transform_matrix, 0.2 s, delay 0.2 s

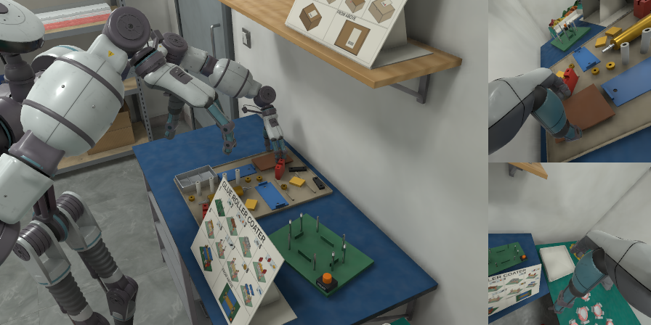R 637 -106 645, 0 0 -100, 100 0 0, 119, tips 21 -14 152, 30 130 154, 6 130 155. L 497 745 52, 0 0 -100, -72 69 0, 86, tips 21 -5 153, 30 -111 155, 6 -111 154. Base. Camera 1058 -808 1118, -34 76 -56, 92 38 -6
right matrix: 0.001 1.000 -0.003 0.637 1.000 -0.001 0.005 -0.106 0.005 -0.003 -1.000 0.645; gripper: 0.119; thumb: 0.021 -0.014 0.152; index: 0.030 0.130 0.154; middle: 0.006 0.130 0.155
left matrix: -0.690 -0.724 -0.001 0.497 -0.724 0.690 -0.005 0.745 0.004 -0.003 -1.000 0.052; gripper: 0.086; thumb: 0.021 -0.005 0.153; index: 0.030 -0.111 0.155; middle: 0.006 -0.111 0.154
base: 0.000 0.000 0.000

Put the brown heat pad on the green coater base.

left matrix: -0.690 -0.724 0.001 0.497 -0.724 0.690 -0.001 0.746 0.000 -0.002 -1.000 0.038; thumb: 0.022 -0.005 0.153
